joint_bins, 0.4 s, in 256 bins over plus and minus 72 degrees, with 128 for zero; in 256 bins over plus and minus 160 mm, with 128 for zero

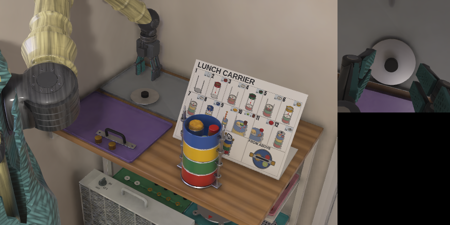R joints 111 3 -40 83 -126 47 -16, 763 -586 975, 0 1 -100, -73 -68 -1, 64. Torso joints 814. Base. Camera -882 -269 1985, 79 -20 -59, -23 -97 2

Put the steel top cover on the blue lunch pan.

127 128 129 129 129 125 127 130 128 128 128 128
